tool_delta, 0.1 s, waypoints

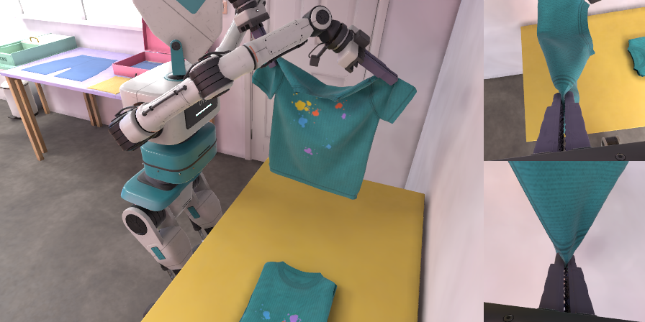R 397 322 904, 83 56 -5, 25 -29 92, 3. L 91 321 1052, 45 87 -21, -43 0 -90, 4. Base. Camera 811, -1 54 84, 100 1 0

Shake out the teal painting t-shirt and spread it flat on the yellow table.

R498499503500500500502 L496500501500493500502 B500500500
